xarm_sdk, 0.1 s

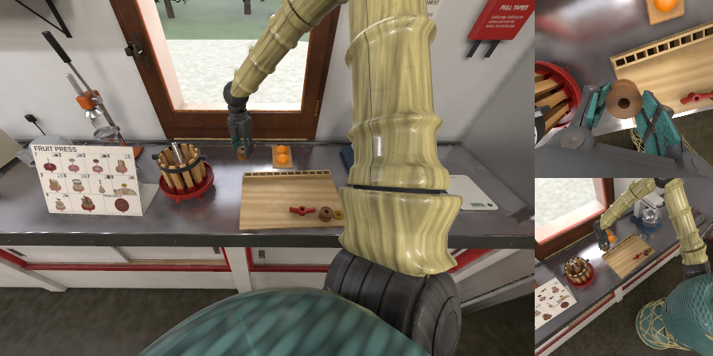R 704 -417 235, -1 -1 -100, -95 -30 1, 51. Base. Head -40 45. Camera 113 -53 753, 54 -45 -71, -64 -77 0
arm.set_servo_cartesian([704.1, -416.6, 235.3, 179.3, -0.5, -72.7])
arm.set_gripper_position(385)
base.move(0.0, 0.0, 0.0)
head.move(-40.0, 45.0)

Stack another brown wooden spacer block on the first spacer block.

arm.set_servo_cartesian([742.6, -374.5, 256.0, 179.7, -0.3, -72.7])
arm.set_gripper_position(313)
head.move(-39.9, 45.0)
